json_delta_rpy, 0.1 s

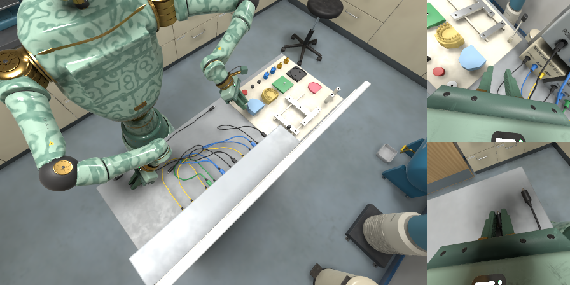R 380 -216 17, -7 -72 -69, -100 10 -1, 13. L 443 330 141, 61 34 -71, 57 -81 10, 25. Base. Camera 718 -127 855, -29 31 -91, 67 75 4

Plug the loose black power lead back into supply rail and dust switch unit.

{"right": {"position": {"x": 0.4, "y": 3.7, "z": 0.0}, "grip": 0.23}}
